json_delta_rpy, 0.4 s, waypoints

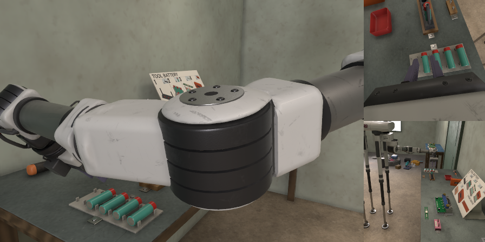R 779 139 80, 0 -67 -74, -100 0 0, 30. Base. Camera 320 520 323, 52 -83 -22, -85 -53 -1

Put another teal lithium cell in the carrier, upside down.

{"arm": {"position": {"x": 3.5, "y": 1.5, "z": -56.7}, "rotation": {"roll": -1.5, "pitch": 0.0, "yaw": 0.0}}, "base": {"forward": 0.1, "left": 0.0, "turn_left": 0.0}}
